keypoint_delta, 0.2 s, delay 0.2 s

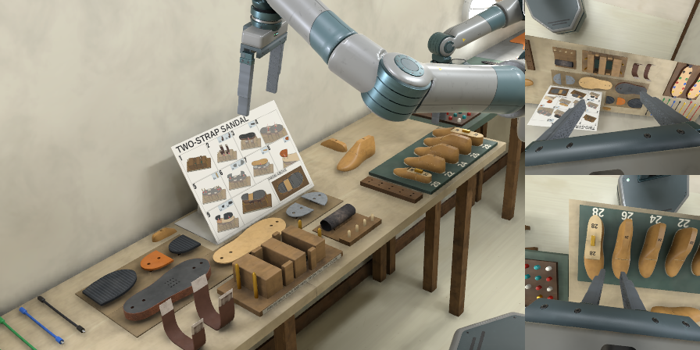R 533 912 2103, 1 100 0, -71 0 -70, 34. L -50 511 1363, -18 98 9, -44 0 -90, 128. Base. Camera 1001, -4 46 89, 100 8 0

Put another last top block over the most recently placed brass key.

R348500511509501505488501495 L500500499500501501500500501 B500500500
